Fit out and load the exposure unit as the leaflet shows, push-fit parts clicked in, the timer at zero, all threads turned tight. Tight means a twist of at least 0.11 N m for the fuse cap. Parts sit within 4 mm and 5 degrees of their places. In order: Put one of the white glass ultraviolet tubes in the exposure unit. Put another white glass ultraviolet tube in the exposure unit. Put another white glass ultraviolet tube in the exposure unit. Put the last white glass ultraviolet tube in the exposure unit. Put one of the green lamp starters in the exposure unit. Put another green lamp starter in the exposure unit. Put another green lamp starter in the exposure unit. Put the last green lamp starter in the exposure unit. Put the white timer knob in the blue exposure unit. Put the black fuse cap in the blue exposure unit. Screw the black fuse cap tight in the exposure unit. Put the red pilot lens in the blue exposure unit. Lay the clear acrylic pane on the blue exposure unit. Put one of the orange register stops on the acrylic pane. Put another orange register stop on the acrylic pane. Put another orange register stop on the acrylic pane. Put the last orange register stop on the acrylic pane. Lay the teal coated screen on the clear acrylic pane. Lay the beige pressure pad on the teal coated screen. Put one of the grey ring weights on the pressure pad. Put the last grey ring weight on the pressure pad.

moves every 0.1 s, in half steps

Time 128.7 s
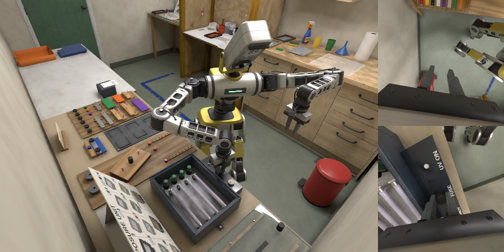C539 R539710417500600500588500547023e471643436 L628675454500600500448500586033e683625500

hold
hold
hold
R502502498500542498500
R502502498500586500500
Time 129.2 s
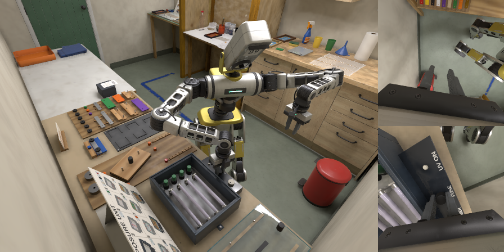C539 R539711417500600500593500536023e471644436 L628675454500600500448500585033e683625500

R502502498500604500500
R502502498500606498500
R500502498500606500500e500500500
R500502498500604500500
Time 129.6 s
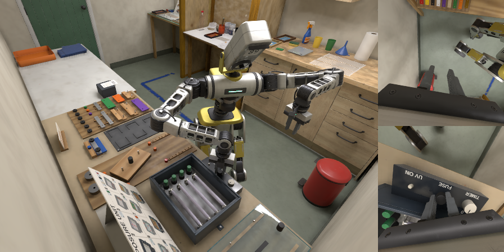C539 R539711417500600501591500460023e471645436 L628675454500600500448500585033e683625500

R500502498498604500500
R500502498500606500500
R500502498500606500500
R500502498500604500500e498496500
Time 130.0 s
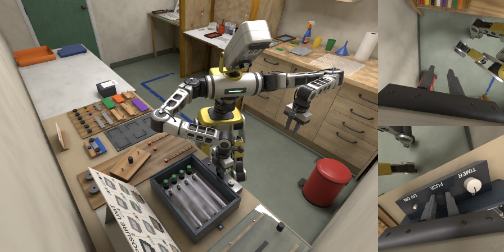C539 R540711417500600500536500407023e471646436 L628675454500600500448500586033e683625500

R500502500500604500500
R498502500500604500500
R498502500500604500500
R500502500500604502500
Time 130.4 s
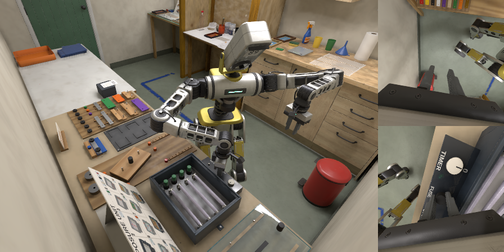C539 R540711417500600500459500409023e471646436 L628675454500600500448500585033e683626500

R500502500500604500500
R500502500500604500500
R500502502500604500500
R500502502500602500500e500498500
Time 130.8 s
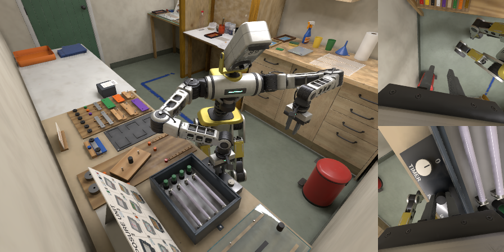C539 R539711416500600500406500465023e470647436 L628675454500600500448500585033e683626500

R500502502502602500500
R500502502502604500500
R502502502500604500500
R502500502500604500500
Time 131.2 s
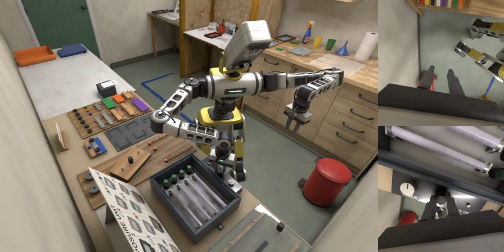C539 R539711416500600499409500542023e470647436 L628675454500600500448500586033e683625500

R502500502502604500500
R502500502502604500500e504500498
R502500502500604500500
R502500500500596500500
